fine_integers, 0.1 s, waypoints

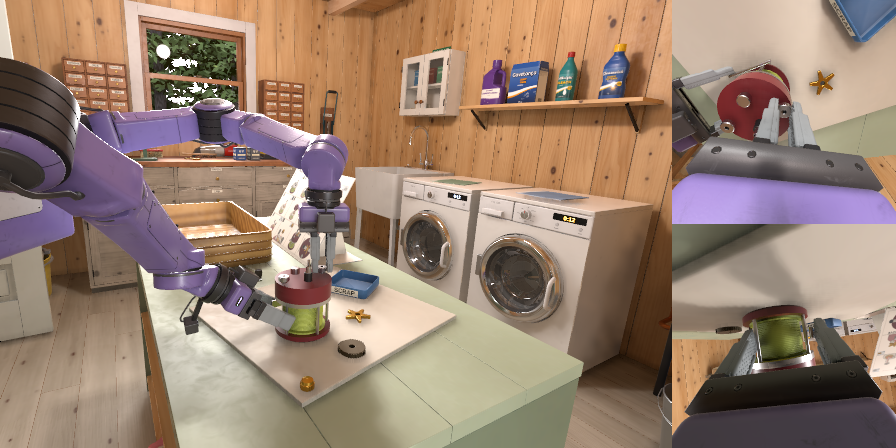R 492 203 51, 66 49 -56, -60 80 0, 80. L 573 251 136, 0 0 -100, 97 24 0, 18. Base. Camera 651 -466 394, -7 97 -23, 100 8 4
49215,20341,5130,-6915,20802,3643,7974,57259,25141,13599,19410,24668,-10,1781,0,0,0

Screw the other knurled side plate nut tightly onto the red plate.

49221,20293,5165,-6895,20804,3636,7006,57270,25100,13609,29357,11131,-43,0,21,-3,7
